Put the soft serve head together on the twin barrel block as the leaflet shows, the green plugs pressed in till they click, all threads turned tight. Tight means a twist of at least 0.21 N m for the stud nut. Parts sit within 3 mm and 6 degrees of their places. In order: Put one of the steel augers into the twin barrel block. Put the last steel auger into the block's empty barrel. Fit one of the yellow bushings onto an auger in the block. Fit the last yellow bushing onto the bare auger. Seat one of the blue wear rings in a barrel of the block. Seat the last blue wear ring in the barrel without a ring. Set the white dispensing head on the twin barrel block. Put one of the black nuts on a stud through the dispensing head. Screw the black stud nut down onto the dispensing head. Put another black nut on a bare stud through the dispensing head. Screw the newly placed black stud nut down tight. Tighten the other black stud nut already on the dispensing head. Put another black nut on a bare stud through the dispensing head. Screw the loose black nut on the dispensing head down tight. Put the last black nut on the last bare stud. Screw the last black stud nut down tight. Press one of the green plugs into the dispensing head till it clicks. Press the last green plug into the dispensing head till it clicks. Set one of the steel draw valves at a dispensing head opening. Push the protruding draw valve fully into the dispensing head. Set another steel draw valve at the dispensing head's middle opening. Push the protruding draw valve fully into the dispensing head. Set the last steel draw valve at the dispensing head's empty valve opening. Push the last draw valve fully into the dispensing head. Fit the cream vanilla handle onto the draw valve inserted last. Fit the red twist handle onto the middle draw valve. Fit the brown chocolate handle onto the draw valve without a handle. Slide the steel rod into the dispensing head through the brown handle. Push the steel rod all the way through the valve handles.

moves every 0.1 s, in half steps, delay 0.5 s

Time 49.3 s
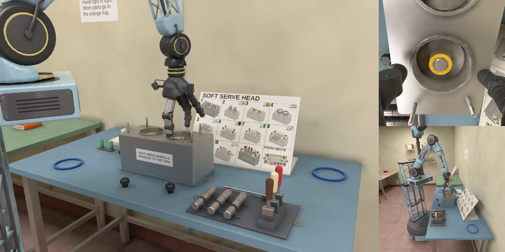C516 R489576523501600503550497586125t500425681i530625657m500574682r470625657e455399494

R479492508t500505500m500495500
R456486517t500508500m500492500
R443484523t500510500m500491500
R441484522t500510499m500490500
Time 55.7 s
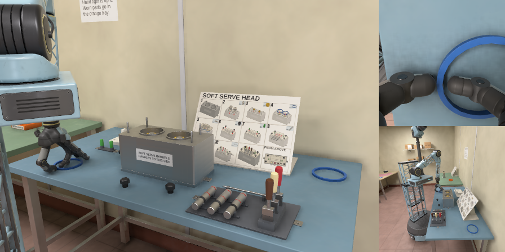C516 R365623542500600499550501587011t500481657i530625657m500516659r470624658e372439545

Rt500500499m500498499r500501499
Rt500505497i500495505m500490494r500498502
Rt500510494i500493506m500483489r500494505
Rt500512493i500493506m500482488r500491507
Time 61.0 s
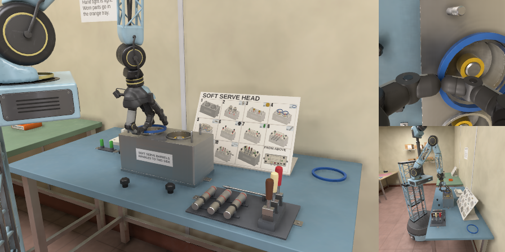C516 R456582526507598518549481585000t500486657i530595676m500509660r470601674e458401494

hold
Rt500510494i500499500m500481486
Rt500505497m500491494
R500500500500502500500t500499500i500501500m500499500r500501500
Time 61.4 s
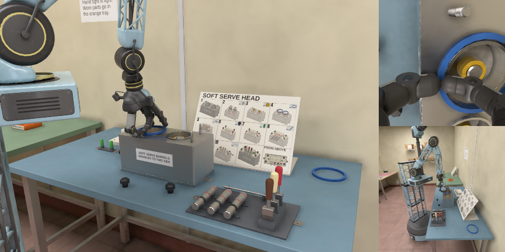C516 R456584527507598520549479585000t500486657i530595676m500509660r470602674e461403494

Ri500501500m500501500r500501500
Rt500499500r500499500
Rt500498500m500502500r500500499
Rt500497500m500503500r500499500
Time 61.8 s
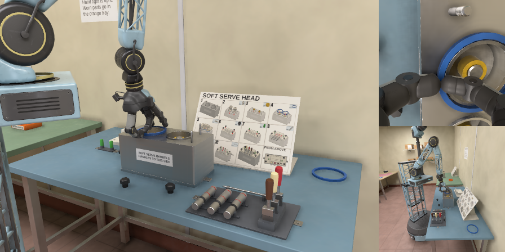C516 R456584526507598520549479585000t500486657i530594676m500509660r470601674e462403494

R500498500t500494500i500505497m500507500r500505497
Rt500492500i500516491m500510500r500513492
R500496500t500495500i500520488r500515490
R500494500i500516489r500513491
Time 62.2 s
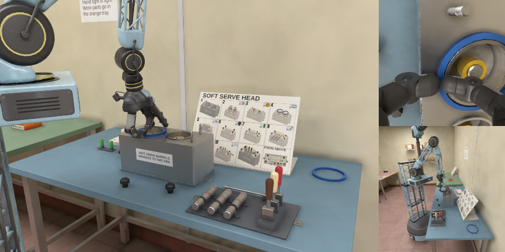C516 R456584526507598520550479584001t500485657i530596676m500509660r470601674e462403494

R506478499i500513490r500510492
R511458497i500509492r500508493
R538452493499498502500t500500501i500507495
R571464488
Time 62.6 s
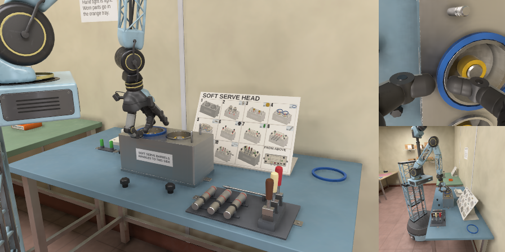C516 R456584526507598520549479584017t500478657i530610669m500518660r470612667e461403494

R602476484496500502500
R612480483494500501500r500501499
R611478485494500501500
R610480482
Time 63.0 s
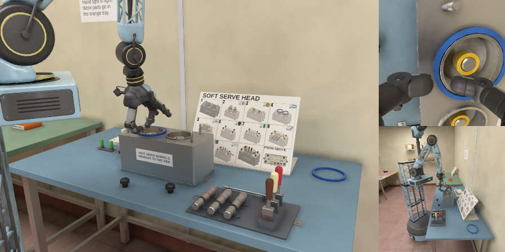C516 R459577526507598520549479585019t500478657i530623658m500520660r470623658e455396489

R613480481496500500500
R613482481494500501500
R611482485
R612486483496502500500
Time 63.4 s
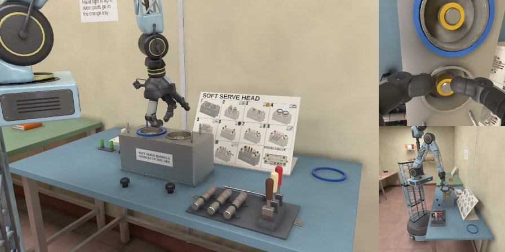C516 R480572523505598517549483585019t500478658i530624657m500520660r470624657e457394482

R613486481496502500500
R611488485496500500500
R613490481496500500500
R613492481497500501500
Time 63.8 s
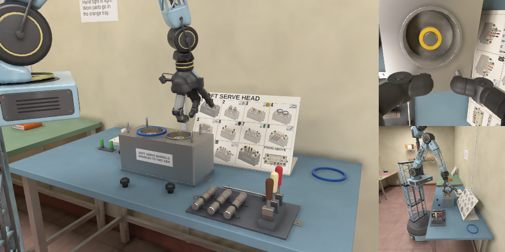C516 R504569520504599514549486586019t500478658i530624657m500520660r470625657e462396478

R613492481497500501500
R612492483496500500500
R612492483496500500500
R612492483496500500500
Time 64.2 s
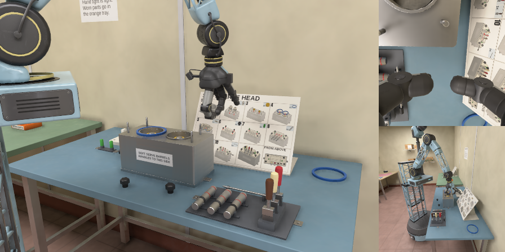C516 R527566516504599511549489586019t500478658i530624657m500520660r470625657e470400477

R613492481496500500500e546546505
R612492483497502501500e546550505
R611492485497500501500
R613492481496500500500
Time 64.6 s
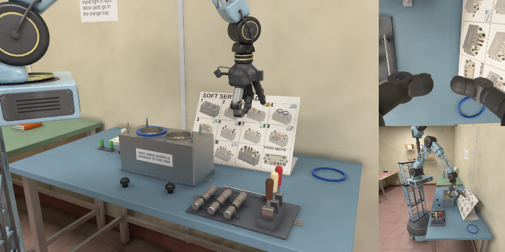C516 R550564513502600508549491587019t500478658i530624657m500520660r470625657e480408477

R613494481496500500500
R611500485496500500500
R599526485
R580562486498500499500
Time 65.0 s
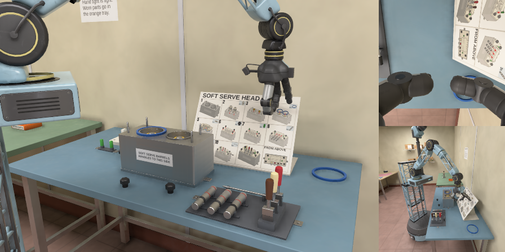C516 R574563509501600506549495587019t500478658i530624657m500520660r470625657e490418477

R559590490498500499500
R546602494
R542606493
R542608493499500497500
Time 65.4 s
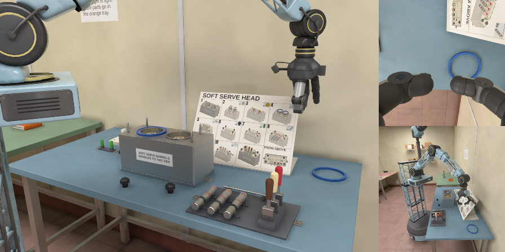C516 R594562506500600503549498587019t500478658i530624657m500520660r470625657e499429477

R539608494
R538604496498500499500
R532588494
R525568497
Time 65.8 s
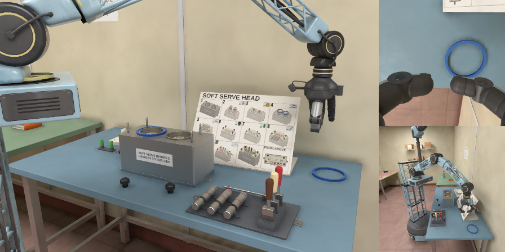C516 R608583504499600501549499587019t500478658i530624657m500520660r470625657e512455477

R514540500
R504516500
hold
hold
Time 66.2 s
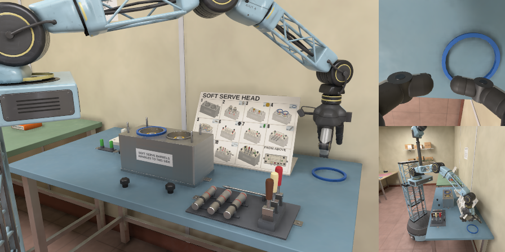C516 R616604502498600500550501587019t500478658i530624657m500520660r470625657e519478476

R501524503
R501550503
R499560502
R500548500
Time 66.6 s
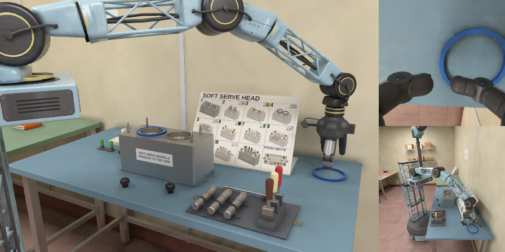C516 R618609502499600500550500587019t500478658i530624657m500520660r470625657e520484476

R500540500499500497500
R500536500
R500524500
hold
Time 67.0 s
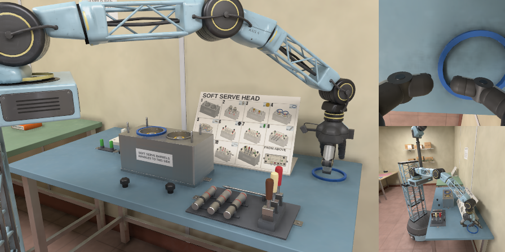C516 R618616502499600500550500587019t500478658i530624657m500520660r470625657e520489476

R498504499
hold
Rt500501501m500499501
Rt500504500m500496500
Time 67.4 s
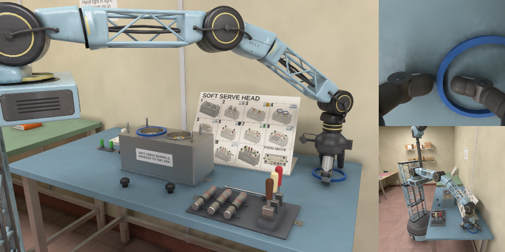C516 R618623503500600500550500587019t500478658i530624657m500520660r470625657e520497476

hold
Rt500504500m500495500
Rm500496501
Rt500503501m500496501
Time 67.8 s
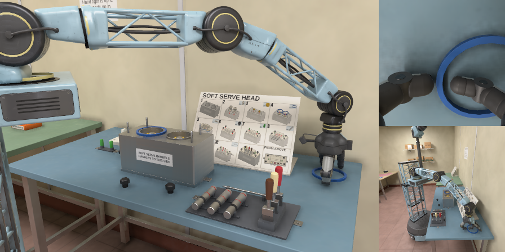C516 R618623502500600500550500587018t500478658i530624657m500520660r470625657e520497476

Rt500503501m500496501
Rt500504500m500495500
Rt500504500m500495500
Rt500501499m500497498r500499501
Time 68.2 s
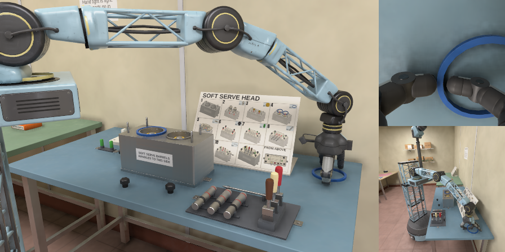C516 R618623502500600500550500587009t500482657i530624657m500515659r470625657e520497476

Rt500506496i500496503m500489493r500494505
Rt500511493i500493506m500482488r500493506
Rt500512493i500492506m500480487r500492506
Rt500513493i500492506m500479487r500492506
Ri500492506r500492506
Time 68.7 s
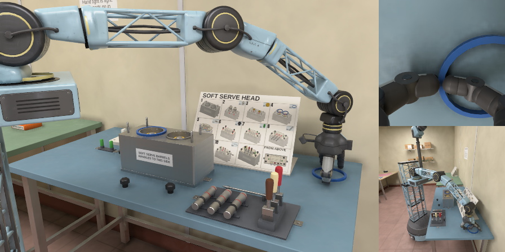C516 R618623502501600500550500587002t500486658i530624657m500511660r470625657e520497476

Ri500492506r500492506
Ri500492506m500479486r500492506
hold
R498500496i500492505r500492505
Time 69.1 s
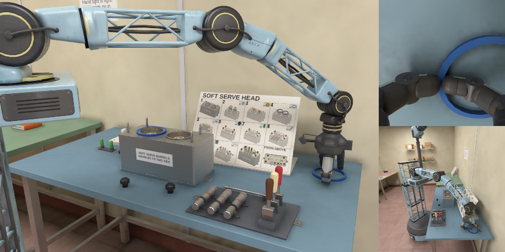C516 R618623503501600501550499587001t500486657i530620661m500510659r470619662e521496476

R496494495
R496488495i500492505r500492505
R497482498i500492505r500492505
R497470501i500492505r500492505
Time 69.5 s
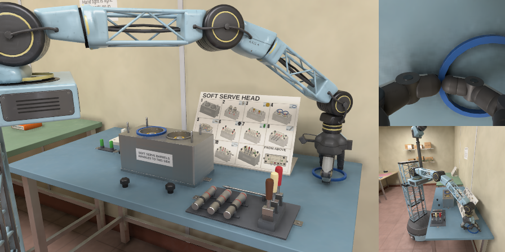C516 R618623503502600502550498587000t500486657i530616664m500510660r470615664e521496476

R492456502i500492505m500479485r500492505
R483436501i500492505r500492505e491426511
R473420502i500492505r500492504e484402511
R467404503i500491504r500492504e478388509
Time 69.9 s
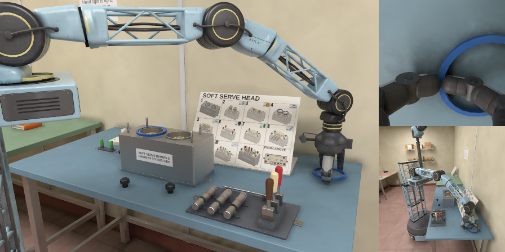C516 R618621502501600501550499587000t500486658i530612666m500510660r470610668e520494476

R464396501e471384505
R461392502502500501500i500495502r500495502e470388502
R461392502
R461392502
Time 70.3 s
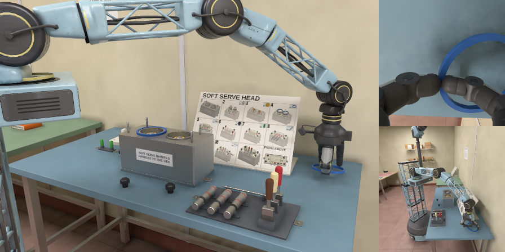C516 R615611503501600500550499587000t500486658i530603672m500510660r470603673e519479478

R460394503
R455398505
R447406505
R426436505
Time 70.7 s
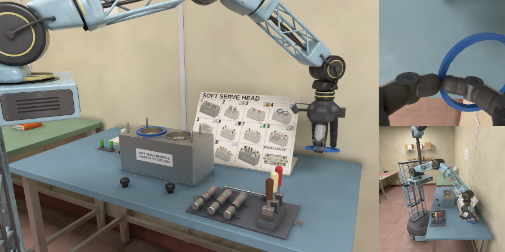C516 R608590503502600501549498587000t500486658i530595676m500510660r470596675e512455478

R404468506502500501500
R389492508
R387500507
R389504508500500500500
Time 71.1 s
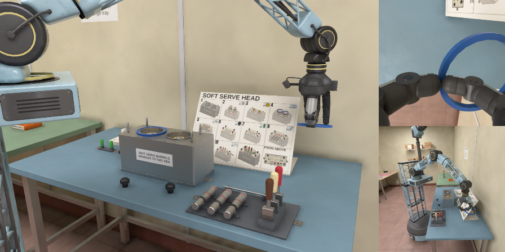C516 R599569504502600501549498587000t500486658i530595676m500510660r470595676e502435477

R389506508
R387504507502500501500
R389504508e446454506
R389504508502500501500
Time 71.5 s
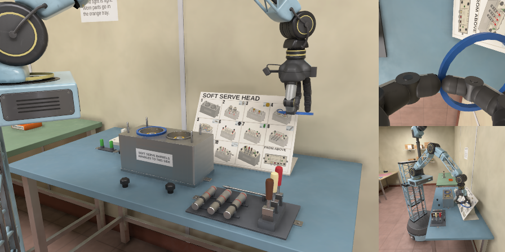C516 R579563505502600502549497587000t500486658i530594676m500510660r470595676e491419478

R388506510
R387506507502500501500
R389506508
R389504508500500500500
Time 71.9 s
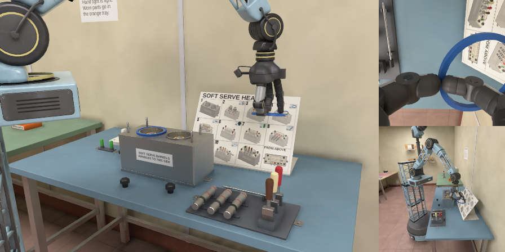C516 R555564507503600503549496587000t500486658i530594676m500510660r470595676e479408478

R388504510500500500500
R389506508502500501500
R390506506502500501500
R390506506
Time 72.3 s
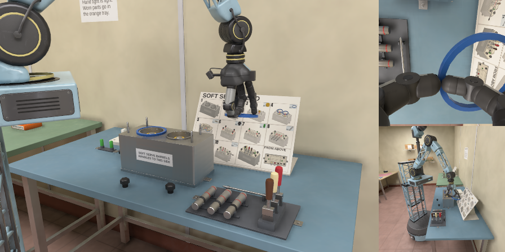C516 R532565508503600504550495587000t500486658i530594676m500510660r470595676e469400479

R390512509503500499500
R406534507
R424556504
R450562504
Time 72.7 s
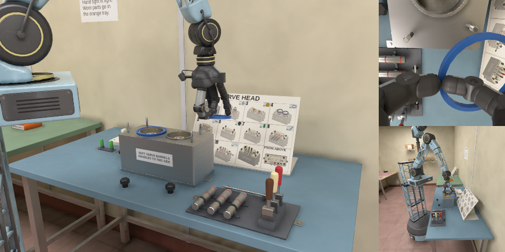C516 R509567510504600505550494587000t500486658i530594676m500510660r470595676e459394480

R468552501
R487530499
hold
R500500500
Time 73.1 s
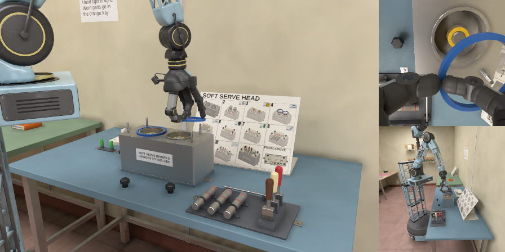C516 R488571511505600506550492586000t500486658i530594676m500510660r470595676e455394485

hold
hold
R499504497506500499500
R499506497513498499500m500478484
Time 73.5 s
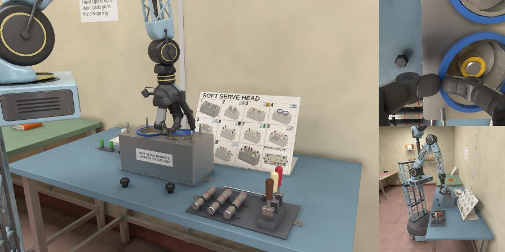C516 R483580511504600506550492586000t500486658i530594676m500510660r470596675e460399489

R500506496516498501500
R502504497517500499500
R499506497517500499500
R499506497517500499500
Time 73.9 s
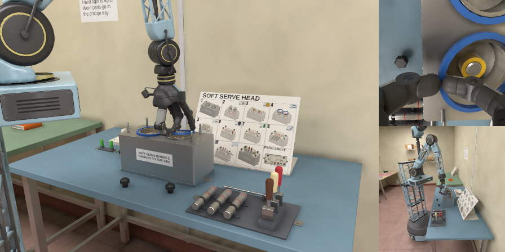C516 R483580512504600507550492586000t500486658i530594676m500510660r470596675e461399488

R502508497513500499500e545516451
R501510498507500500500e528514478
R497512501e520514494
R500512500502500501500e514512500
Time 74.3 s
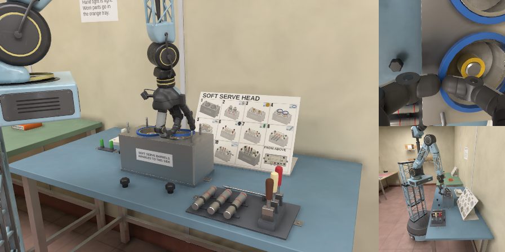C516 R483582511505598517549483585000t500486658i530594676m500510660r470596675e472401475

R501508498e509508501
Re503504499
hold
hold
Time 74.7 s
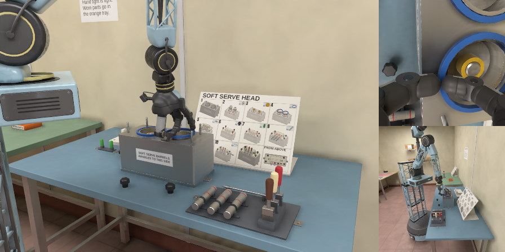C516 R483583511506597524549477584000t500486658i530594676m500510660r470596675e478403469

Rt500506497m500488493r500499500
R500502500500502500500t500500501m500499500r500499500
Rt500499500m500501500r500501500
Rr500501500
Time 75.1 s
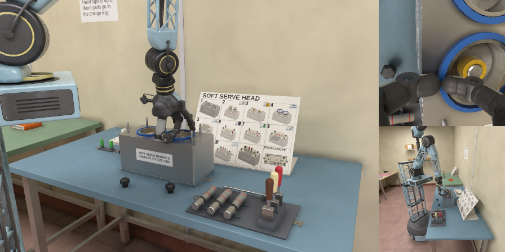C516 R483585511506597524549476584000t500486658i530594676m500510660r470596675e479405469

R500500500t500499499m500502500
Rt500498500m500502501
Rt500495500i500502499m500507501r500501499
Rt500492500i500515492m500511500r500514492
R500496500i500520489m500512500r500520488
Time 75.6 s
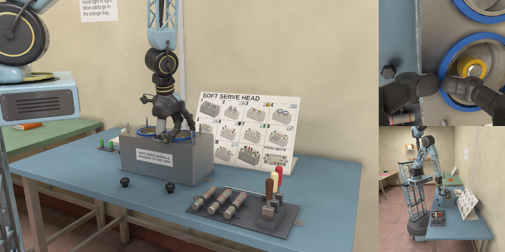C516 R483585511506597524550476583001t500486658i530594676m500510660r470596675e479405469

R499492502i500520488m500506500r500518489
R495472508i500516489m500501500r500511492
R490456520497498501500i500510492m500498500r500508494
R483456542t500500501i500506495r500507495
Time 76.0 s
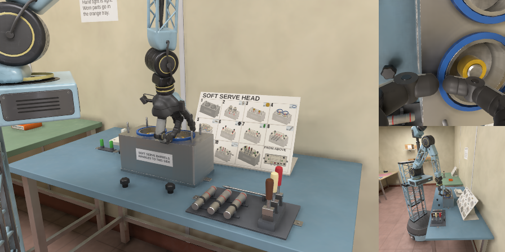C516 R483585511506597524550476583008t500483658i530595676m500514660r470597675e479405469

R476470561497498501500t500501500i500502498
R474482571494498501500t500501500i500504496r500503498
R474484571494498501500i500503497
R472484570494498501500i500504496
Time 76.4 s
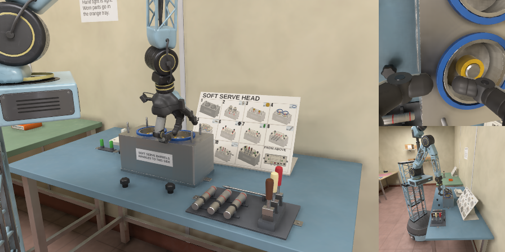C516 R482581512506597524549476584021t500477657i530621661m500522660r470618662e474400469

R474484568
R470484573496498500500
R470484578494498501500e445498553
R465484586494498501500e450502549
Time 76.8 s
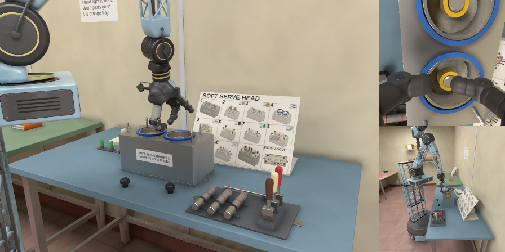C516 R477575524505598521548479585019t500477658i530622660m500520660r470625657e461396481

R465482594494498501500e450506549
R462482599493498500500e445508553
R458480604493498500500e447512554
R459494602494498501500e453520560
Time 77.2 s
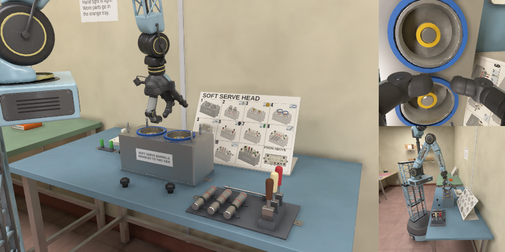C516 R471572538504598518548482586019t500478658i530622660m500520660r470624658e450395492

R462512599494498501500e464534569
R463532597494498501500
R464544595496500500500
R464552591496498500500
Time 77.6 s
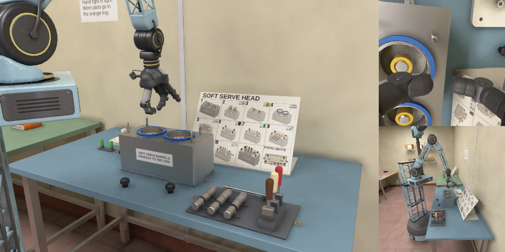C516 R464568558503599513547487588019t500478658i530622660m500520660r470624658e439397503

R462552590496498500500
R464552591496498500500
R464552591497498501500
R465550589497498501500
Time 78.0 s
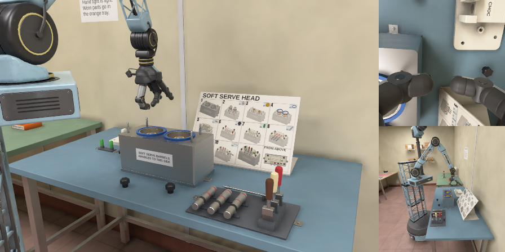C516 R455572579501600509546492588019t500478658i530622659m500520660r470624658e433406518

R467548586497498501500
R470542573497500501500
R477532556497500501500
R486518534
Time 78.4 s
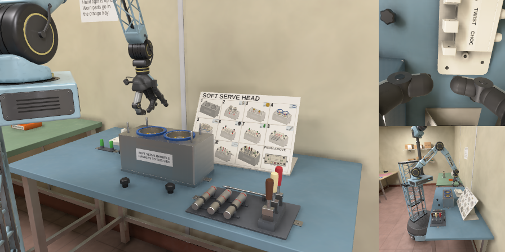C516 R448582598501600504545496589019t500478658i530622659m500520660r470624658e428420533

R493506515
R499502502
hold
hold
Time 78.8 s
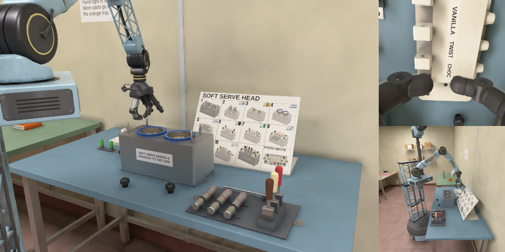C516 R441592614500600500544499590019t500478658i530622659m500520660r470624658e424434544

Rt500497504i500502498m500504504r500499501
Rt500482515i500494505m500520515r500491507
Rt500457521i500485511m500545520r500484512
Rt500441514i500478514m500559512r500477515
